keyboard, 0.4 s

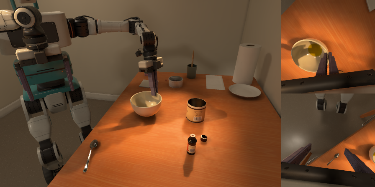R -343 294 592, 0 100 0, 88 0 48, 128. L 49 422 788, 9 98 -18, 65 8 75, 7. Camera 508, -2 47 88, 100 5 0

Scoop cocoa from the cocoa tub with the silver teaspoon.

L> a54 w5 x7
